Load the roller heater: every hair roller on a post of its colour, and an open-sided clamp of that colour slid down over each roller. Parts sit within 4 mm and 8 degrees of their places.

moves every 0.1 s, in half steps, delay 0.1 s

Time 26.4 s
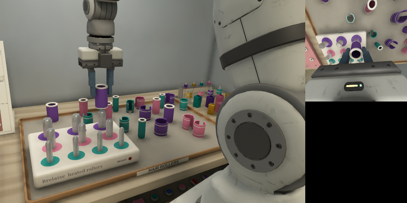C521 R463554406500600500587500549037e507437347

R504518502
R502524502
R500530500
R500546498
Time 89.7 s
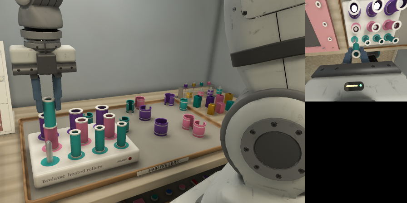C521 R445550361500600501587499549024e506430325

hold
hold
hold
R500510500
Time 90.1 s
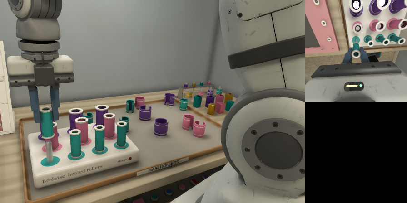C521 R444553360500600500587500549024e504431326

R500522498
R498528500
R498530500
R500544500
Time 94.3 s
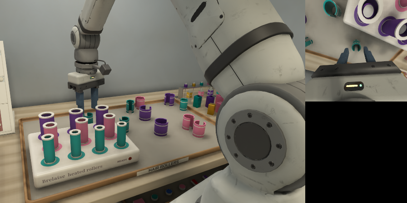C521 R448575425500600499445500416047e491457368

R502536496502500502500
R500544498
R500538500500500500478
R500524500
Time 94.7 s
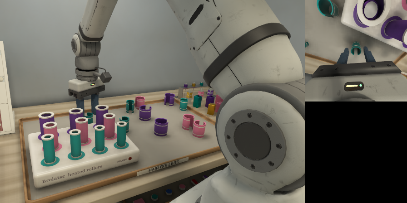C521 R449581424500600500445500416047e490459369

hold
R500500500
hold
R500498500
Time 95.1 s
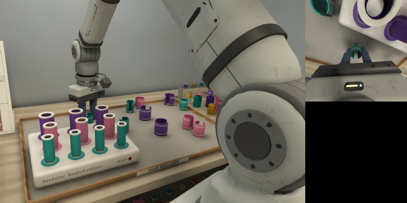C521 R449585425500600500445500416031e489461371

R500492500
R502468500500500500490
R502440500
R502414498
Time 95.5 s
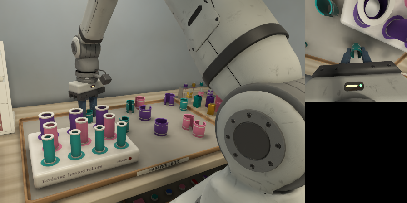C521 R449581425500600500445500416031e489460370

R504398496500498500500
R514400480500478500500
R528414463500454500500
R535442452500434498500
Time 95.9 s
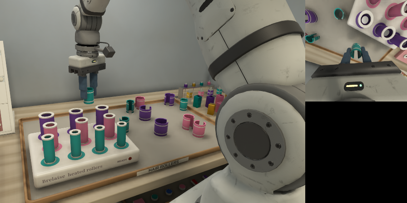C521 R451560422499600500456500410031e496449361

R537468450500418498500
R535486452500412498500
R534494456500410498500
R532496459500410500500
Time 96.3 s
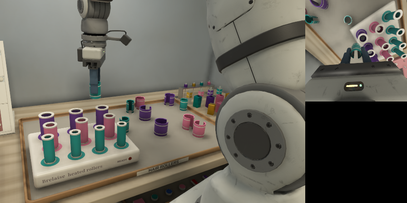C521 R459553411500600500515500401031e503440351

R530498461500408500500
R532498461500408498500
R530498461500408498500
R530498459500408498500
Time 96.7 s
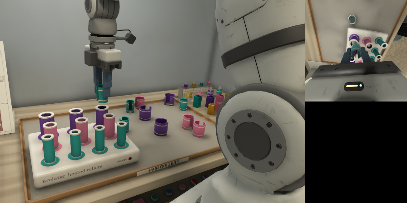C521 R466553403500600500574500433031e508436345

R530500459502408500500
R532500459502408500500
R534498456500408498500
R537500452500406498500
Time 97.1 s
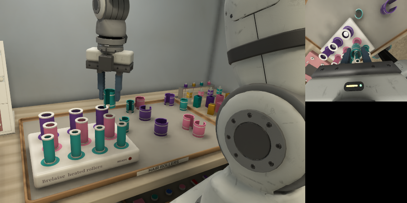C521 R471553395499600501599501488031e513432338

R539502448500408498500
R537508450500426498500
R530512459500446498500
R518510478500470500500
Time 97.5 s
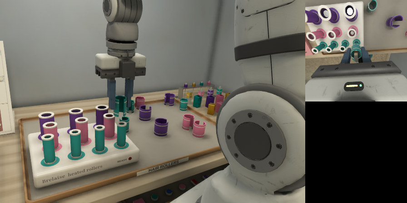C521 R480554383500600500584500554031e519429331

hold
hold
hold
R498510500498500498500
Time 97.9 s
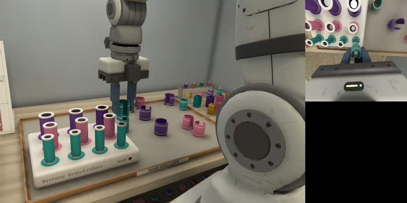C521 R482555381499600500579500561031e520428329

R496522500498500496500
R496532500
R498538500
R500554500
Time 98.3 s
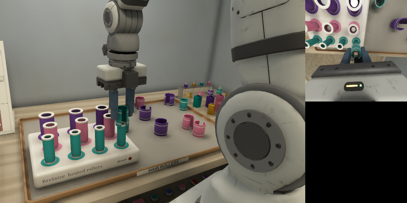C521 R481559381501600499579500561031e517430333

R500566500
R500560500
R500544500
R500524500
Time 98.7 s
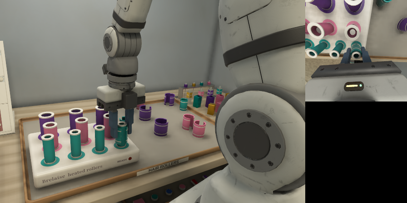C521 R481573381501600499579500561031e510434342

hold
hold
R500500500500500500510
R500498500
hold
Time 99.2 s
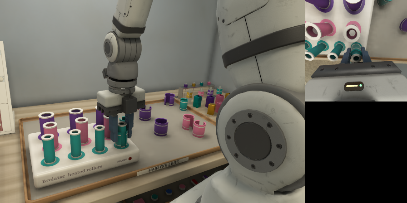C521 R481575381501600499579500561034e509435344

R500494500
R500474500
R500448500500502500503
R501424506500508500500
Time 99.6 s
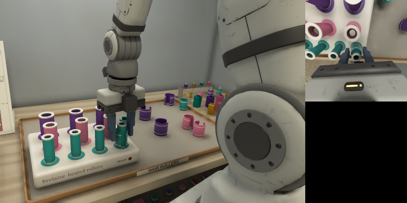C521 R481572381501600499579500561041e510434342

R500420518500518500503
R498446536500542500500
R497478553500568500500
R498502557500582500500
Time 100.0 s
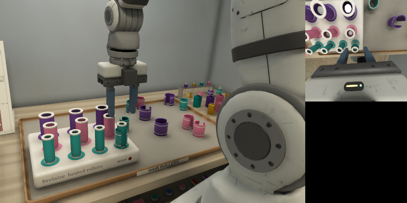C521 R481558385501600499588500547047e517430334

R497514553500586500500
R497520549502586500500
R499524546502586500500
R498524544502588500500
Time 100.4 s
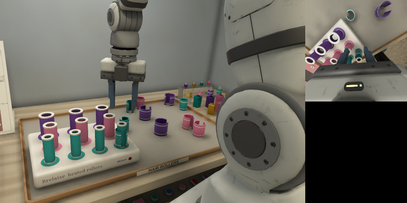C521 R480560397501600499599499485047e514433343

R498522544502588500500
R499524546502588502500
R497526549502588502500
R497530553500588502500
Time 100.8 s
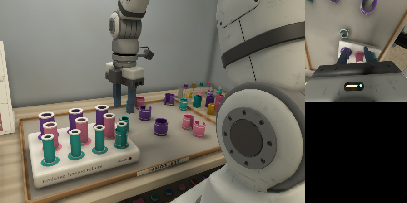C521 R480565407501600500569499428047e511438352

R498534557500586502500
R497536551502568500500
R498534538502544500500
R500520520502522500500
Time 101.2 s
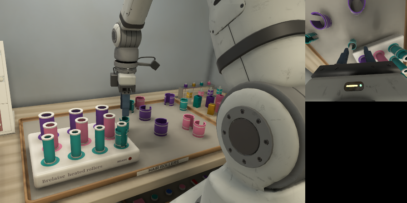C521 R479571417500600499520499402047e508445362

hold
hold
hold
R500520498498498502500
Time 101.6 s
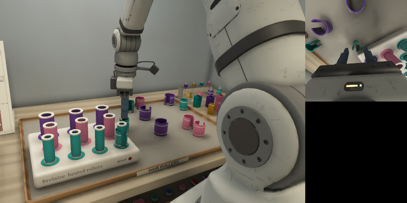C521 R479575421501600500506500400047e507447365

R500540498
R500546498
R498538500500500500477
R500524500
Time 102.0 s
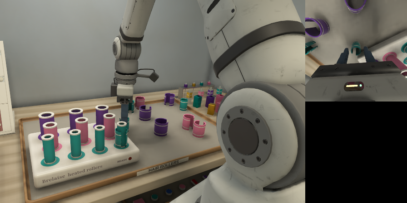C521 R479581421500600499506499400047e505450368

R500510500
hold
hold
R500498500
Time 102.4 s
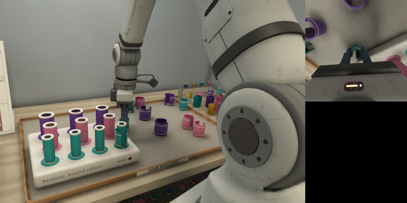C521 R479585421500600499506499400031e504452370

R500492500
R500468500500500500490
R500440498
R502414496500496500500
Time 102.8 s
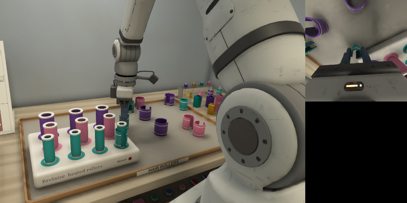C521 R479582421500600499506499400031e505450369

R499400488500488500500
R495408468500464500500
R489428447500436500500
R486452441500420500500
